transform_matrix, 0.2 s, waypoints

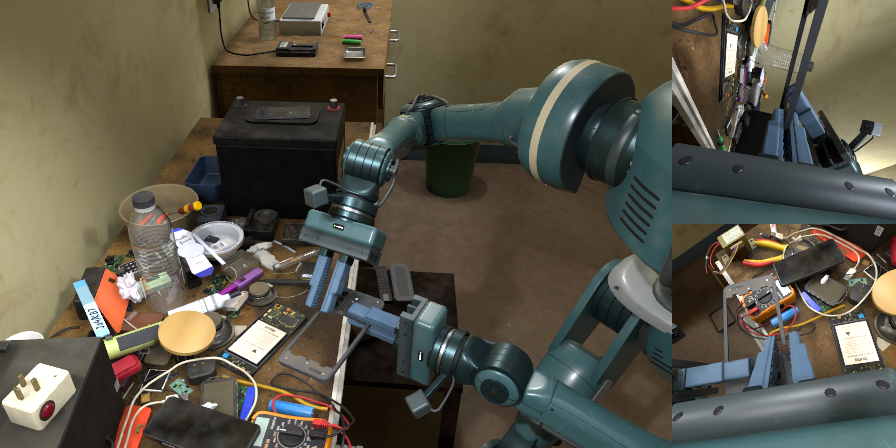R 421 -329 136, 64 26 -72, 35 -94 -3, 15. L 390 -285 123, 34 -94 0, 1 1 100, 4. Camera 792 183 704, -51 -65 -57, -78 63 -2
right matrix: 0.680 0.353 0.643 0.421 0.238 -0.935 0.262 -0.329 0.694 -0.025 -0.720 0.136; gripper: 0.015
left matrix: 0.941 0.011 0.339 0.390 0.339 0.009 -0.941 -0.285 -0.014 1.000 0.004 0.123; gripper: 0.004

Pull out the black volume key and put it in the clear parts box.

right matrix: 0.681 0.354 0.641 0.422 0.239 -0.935 0.263 -0.328 0.692 -0.026 -0.721 0.134
left matrix: 0.941 0.011 0.339 0.390 0.339 0.009 -0.941 -0.285 -0.014 1.000 0.005 0.123; gripper: 0.000
